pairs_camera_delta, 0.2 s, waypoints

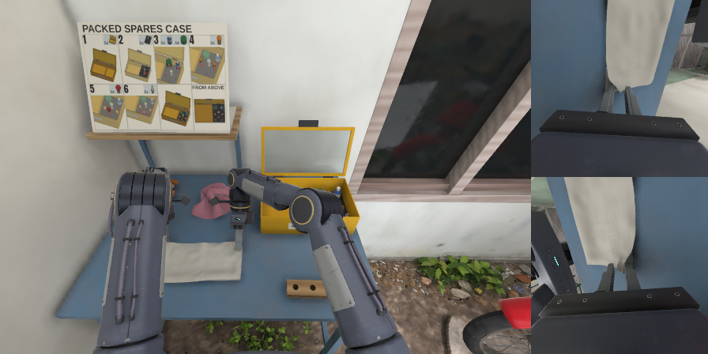R -89 227 755, -4 99 13, 0 -13 99, 19. L -344 225 757, 5 99 12, -1 12 -99, 19. Base. Head 0 41. Camera 698, 0 -75 -66

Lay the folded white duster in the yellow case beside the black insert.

R: position x=+1 y=-19 z=-3 | L: position x=-1 y=-19 z=-3 rotation rx=+0.5 ry=+0.0 rz=+0.1 | base forward=+0 left=+0 turn_left=+0.0
